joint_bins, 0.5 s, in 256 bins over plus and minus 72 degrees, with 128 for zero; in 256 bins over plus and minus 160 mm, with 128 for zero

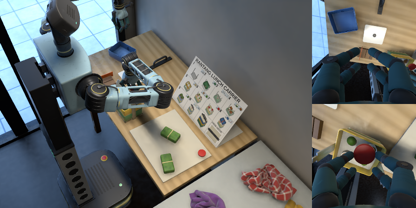R joints 75 22 -98 112 -107 81 -22, 340 2 983, -2 4 -100, 41 -91 -5, 39, tips 19 -26 131, 19 28 131, -19 25 131, -19 -24 131. L joints 102 65 -96 105 -84 93 -41, 464 305 1146, 0 0 -100, 17 -99 0, 15, tips 19 15 131, 19 -15 131, -19 -15 131, -19 15 131. Torso joints 831. Base. Camera -182 -1055 2312, 34 53 -78, 84 -54 0

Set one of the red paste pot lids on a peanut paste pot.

119 114 117 126 116 123 130 54 128 128 128 128 128 128 128 128 128 128 128 128 128 128 128 128 128 128 128 34 128 128 128 128 128 128 128 128 128 128 128 128 128 128 128 128
